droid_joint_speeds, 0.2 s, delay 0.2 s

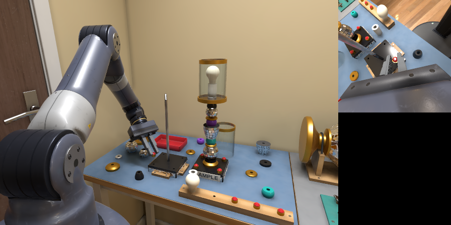R joints -22 61 69 -29 86 -30, 495 59 77, -30 -64 -71, -90 44 -1, 16. Torso joints 461. Base. Camera -122 -348 458, 84 45 -29, 46 -89 -4

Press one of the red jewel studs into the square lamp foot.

[0.00, 0.37, -0.72, -0.08, 0.23, -0.29, 1.00, 0.000, 0.000, 0.000, 0.00]
